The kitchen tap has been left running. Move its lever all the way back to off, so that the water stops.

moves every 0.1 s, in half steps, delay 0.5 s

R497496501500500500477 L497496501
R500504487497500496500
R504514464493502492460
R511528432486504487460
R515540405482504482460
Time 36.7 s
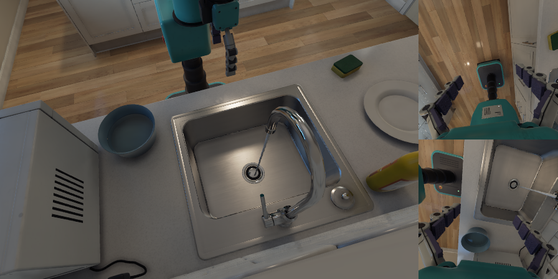C562 R501606369500600500526500403116e474498460 L605592520500600500526500403116e500514536

R519548387479504479475
R521554379478506476463
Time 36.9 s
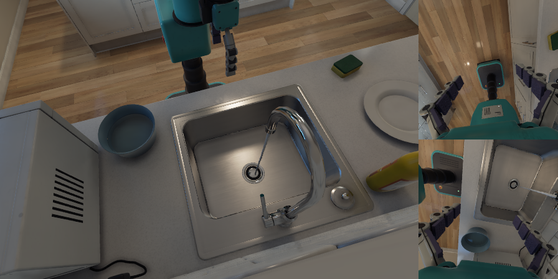C562 R501606369500600500526500403116e474498460 L605592520500600500526500403116e500514536

R522554375476506475500
R522554375476506475465
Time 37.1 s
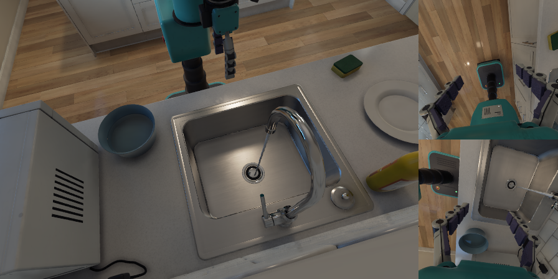C562 R501607365503600498526497403078e474498458 L605592520500600500526500403116e501514536

R524554376475506474500
R524556376475506474500
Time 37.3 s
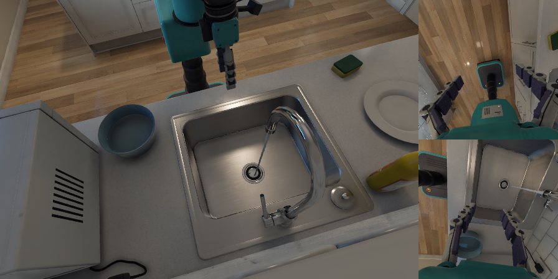C562 R503611356508599492524491403050e476498451 L605592520500600500526500403116e501514536

R527558375474506476500 L496498503
R529558376476506477500
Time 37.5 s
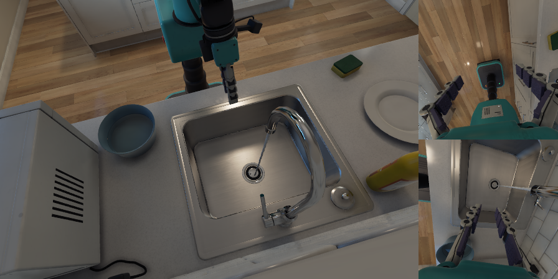C562 R505617345515598486521483404025e477499442 L605592520500600500526500403116e501514536

R530556383476506477500
R531554390477506478500
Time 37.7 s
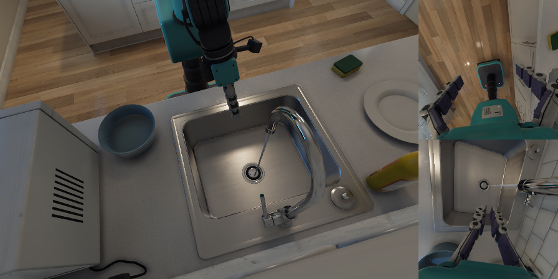C562 R507622334521595479518475405000e479502432 L605592520500600500526500403116e501514536

R527548407479506479500
R524542423484504483500 L496496503
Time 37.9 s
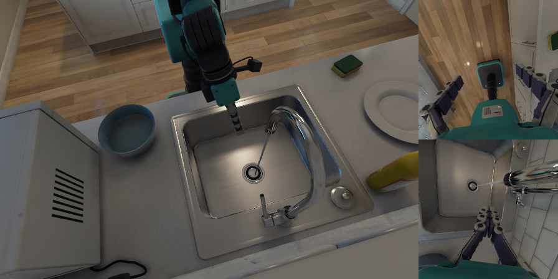C562 R510627323528592472514467407000e479506422 L605592520500600500526500403116e500514536

R521532443486504487500
R515522460491502491500
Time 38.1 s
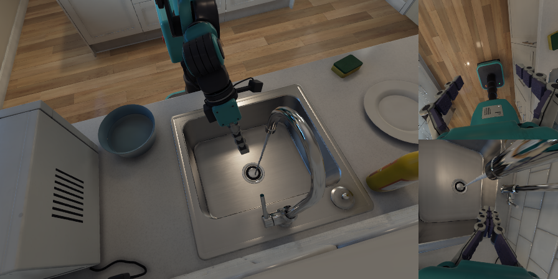C562 R512632312533587465510459409000e480511413 L605593520500600500526500403116e500514536

R510512478495502493500
hold
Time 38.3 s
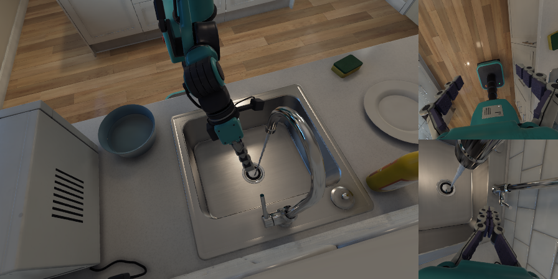C562 R515638302538582458506453412000e481517404 L605593520500600500526500403116e500514536

hold
hold
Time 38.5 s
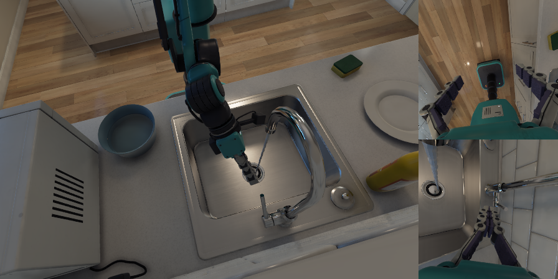C562 R517642296542578454502449414000e481522398 L605592520500600500526500403116e500514537

hold
hold
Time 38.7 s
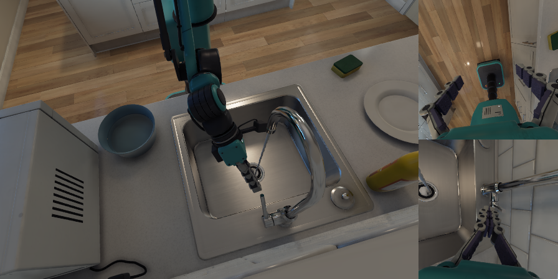C562 R519644292544576452500446416000e482526394 L605592520500600500526500403116e500514537

R497494501
R495492502
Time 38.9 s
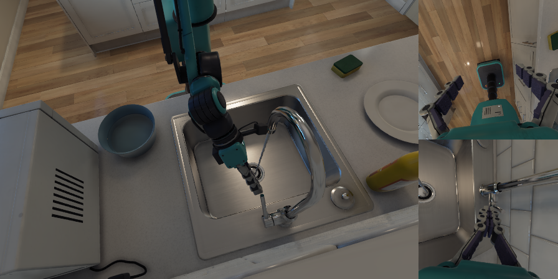C562 R519644292544575451499446416000e482527393 L605592520500600500526500403116e500514537

hold
hold
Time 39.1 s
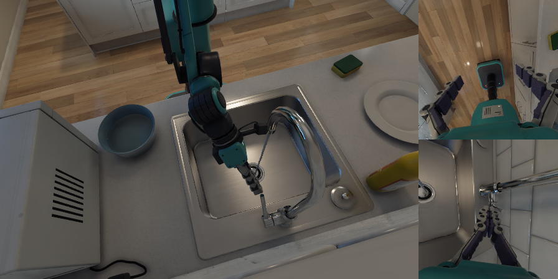C562 R519644292544575451499446416000e482527393 L605592520500600500526500403116e500514537

hold
hold
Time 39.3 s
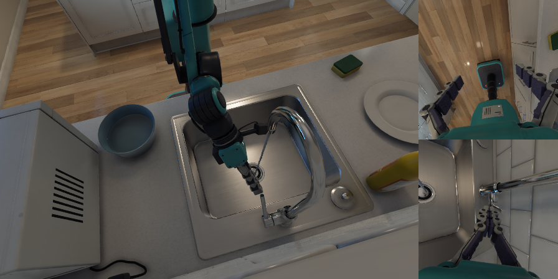C562 R520644292544575451499446416000e482527393 L605592520500600500526500403116e500514537

R503498490
R507496481
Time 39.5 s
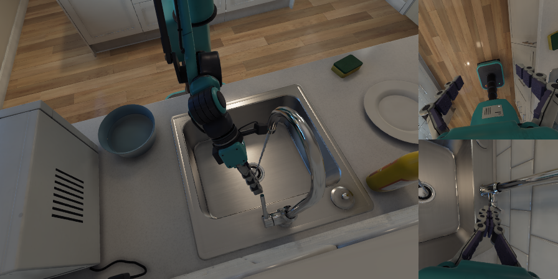C562 R519644292544575451499446416000e482527393 L605592520500600500526500403116e500514537

R510492469
R510486465
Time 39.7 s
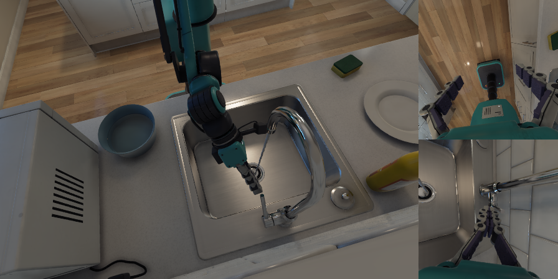C562 R519644292544575451499446416000e482527393 L605592520500600500526500403116e500514537

R510482460
R509482458
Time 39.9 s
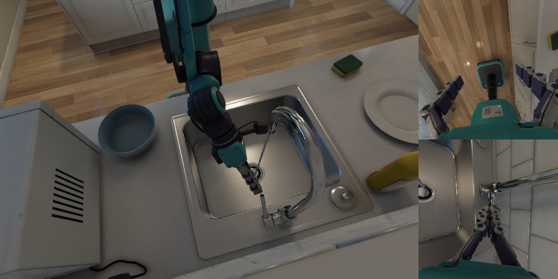C562 R519644292544575451499446416000e482527393 L605592520500600500526500403116e500514537

R508486460
R507490461
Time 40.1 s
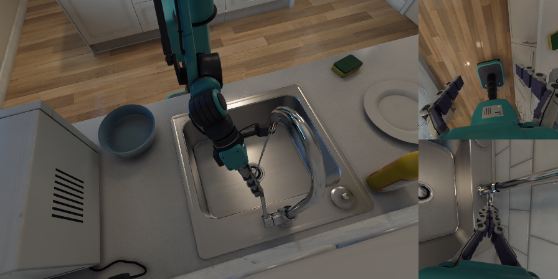C562 R520644290544575451499446416000e482528392 L605592520500600500526500403116e500514537

R507492468
R504494473
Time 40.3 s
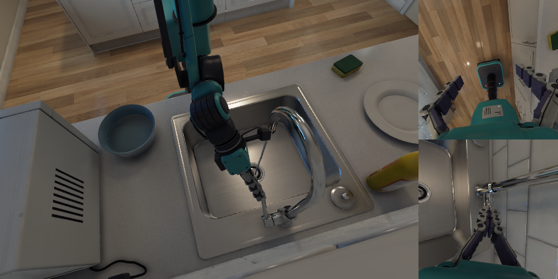C562 R521643287544575451500446416000e483529392 L605592520500600500526500403116e500514537

R503496479
R502498483
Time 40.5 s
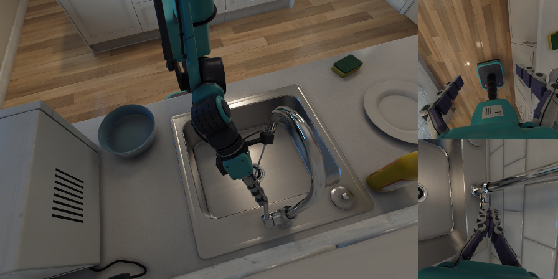C562 R522641283544576452500446416000e483529391 L605592520500600500526500403116e500514537

hold
hold
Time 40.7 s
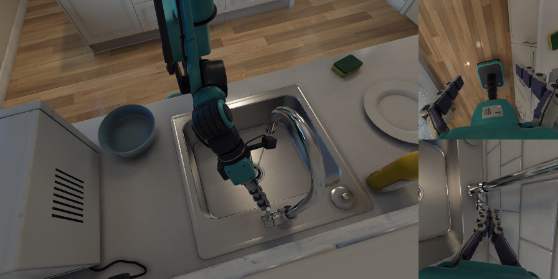C562 R523641280544576452500446416000e483531390 L605592520500600500526500403116e500514537

hold
R489488508
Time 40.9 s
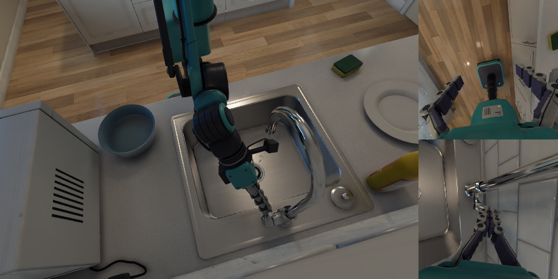C562 R523640278544575452500446416000e483531389 L605592520500600500526500403116e500514536

R480476528
R462456551
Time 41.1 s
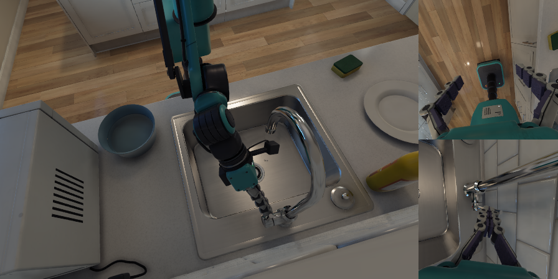C562 R523640278544576452500446416000e483532389 L605592520500600500526500403116e500514536

R452438568498500499540
R443424572498500499540
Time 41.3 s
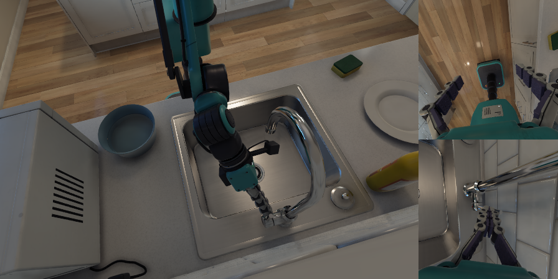C562 R523640278544576452500446416000e483532389 L605592520500600500526500403116e500514536

R441418567500500500540
R444420555500500500540
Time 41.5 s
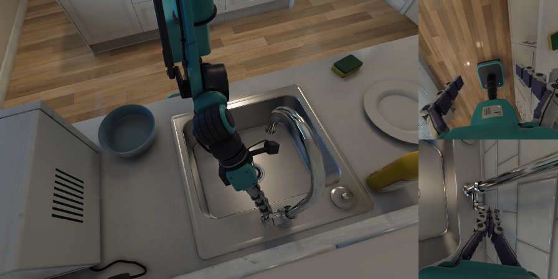C562 R523640278544576452500446416000e483532389 L605593520500600500526500403116e500514536

R450426545500500500540
R459440534500500500540
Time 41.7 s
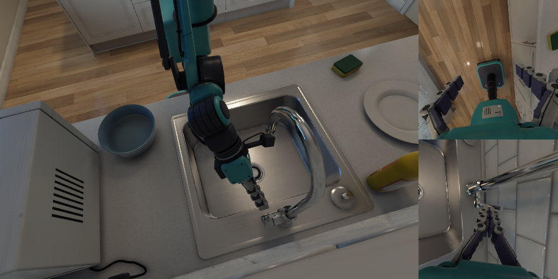C562 R520636282544575451499446416000e482528392 L605592519500600500526500403116e500514536

R468454525500500500540
R481472515500500500538
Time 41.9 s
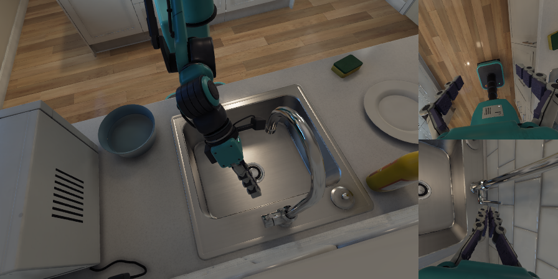C562 R516631287544575451499445416003e480522398 L605592520500600500526500403116e500514537

hold
hold
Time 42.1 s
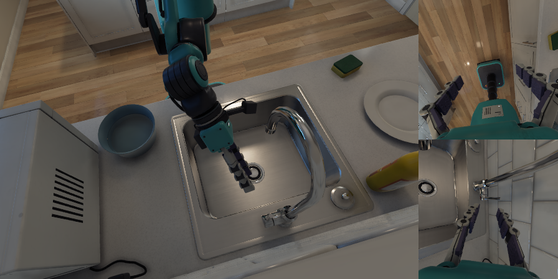C562 R510623294544575451499446416046e477516405 L605592520500600500526500404116e500514537

hold
hold
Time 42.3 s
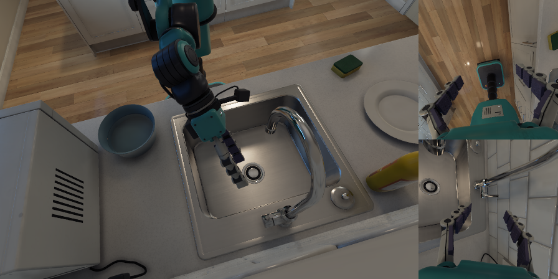C562 R507618296544575451499446416090e476512410 L605592520500600500526500403116e500514537

hold
hold
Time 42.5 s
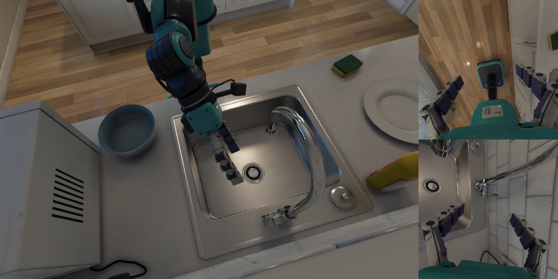C562 R506616298544575451500446416114e475510413 L605592520500600500526500403116e501514536

hold
hold
